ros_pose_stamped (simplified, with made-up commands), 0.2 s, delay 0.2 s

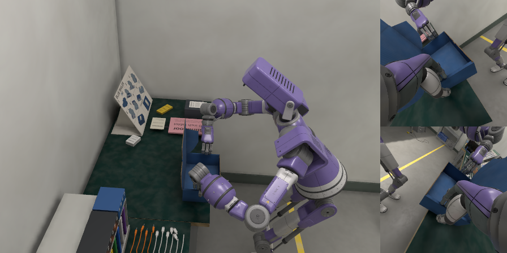R 426 -153 873, 0 -5 -100, -2 100 -5, 30, tips 15 23 125, 21 68 124, 4 69 125, -13 70 121. L 457 159 874, 0 4 -100, -2 100 4, 31, tips 15 -23 124, 21 -69 125, 4 -70 125, -13 -70 122. Base. Camera 479 1323 2065, 3 -82 -58, -100 -6 4
right_pose: {position: {x: 0.4257, y: -0.1526, z: 0.8730}, orientation: {x: -0.011, y: 1.000, z: -0.023, w: 0.002}}
right_gripper: {position: 0.0303}
right_thumb: {thumb_x: 0.0151, thumb_y: 0.0235, thumb_z: 0.1246}
right_index: {index_x: 0.0213, index_y: 0.0685, index_z: 0.1244}
right_middle: {middle_x: 0.0044, middle_y: 0.0690, middle_z: 0.1248}
right_ring: {ring_x: -0.0127, ring_y: 0.0702, ring_z: 0.1213}
left_pose: {position: {x: 0.4574, y: 0.1587, z: 0.8741}, orientation: {x: -0.011, y: 1.000, z: 0.022, w: 0.000}}
left_gripper: {position: 0.0310}
left_thumb: {thumb_x: 0.0149, thumb_y: -0.0234, thumb_z: 0.1243}
left_index: {index_x: 0.0209, index_y: -0.0685, index_z: 0.1249}
left_middle: {middle_x: 0.0040, middle_y: -0.0702, middle_z: 0.1251}
left_ring: {ring_x: -0.0129, ring_y: -0.0703, ring_z: 0.1216}
base: {forward: 0.0000, left: 0.0000, turn_left: 0.000}

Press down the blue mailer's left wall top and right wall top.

right_pose: {position: {x: 0.4264, y: -0.1568, z: 0.8518}, orientation: {x: -0.011, y: 1.000, z: -0.027, w: 0.000}}
right_gripper: {position: 0.0320}
right_thumb: {thumb_x: 0.0153, thumb_y: 0.0236, thumb_z: 0.1246}
right_index: {index_x: 0.0213, index_y: 0.0705, index_z: 0.1254}
right_middle: {middle_x: 0.0034, middle_y: 0.0707, middle_z: 0.1255}
right_ring: {ring_x: -0.0127, ring_y: 0.0706, ring_z: 0.1212}
left_pose: {position: {x: 0.4571, y: 0.1623, z: 0.8516}, orientation: {x: -0.011, y: 1.000, z: 0.027, w: -0.002}}
left_gripper: {position: 0.0318}
left_thumb: {thumb_x: 0.0150, thumb_y: -0.0233, thumb_z: 0.1243}
left_index: {index_x: 0.0209, index_y: -0.0701, index_z: 0.1258}
left_middle: {middle_x: 0.0047, middle_y: -0.0698, middle_z: 0.1251}
base: {forward: 0.0000, left: 0.0001, turn_left: 0.000}
